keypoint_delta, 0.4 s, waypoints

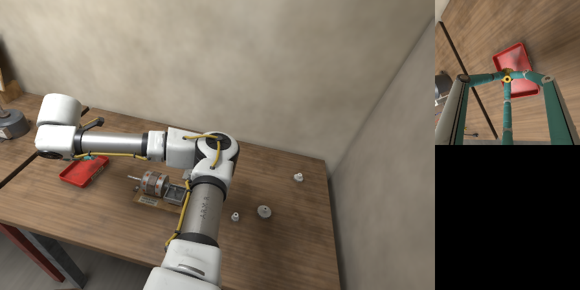R -398 618 562, -24 89 38, 21 44 -87, 10, tips 0 -12 199, 10 6 199, -9 5 199. Base. Camera 703, 6 68 73, 100 -9 0

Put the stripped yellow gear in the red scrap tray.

R493523502502504493498495510t500512497i487492494m512490495 B500500500
